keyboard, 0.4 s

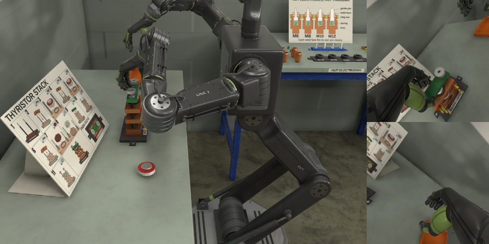R -184 527 1494, 0 100 -1, -100 0 -3, 45, tips 15 17 124, 21 76 126, 4 77 125, -12 77 122, -28 78 110. L -162 560 1191, 2 100 5, 92 0 -39, 34, tips 16 -23 124, 21 -72 125, 4 -72 125, -12 -73 121, -28 -74 109. Base. Camera 755, 1 51 86, 100 -2 0

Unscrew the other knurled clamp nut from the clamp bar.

R> x1 L> d6 s24 z2 thumb -2 3 0
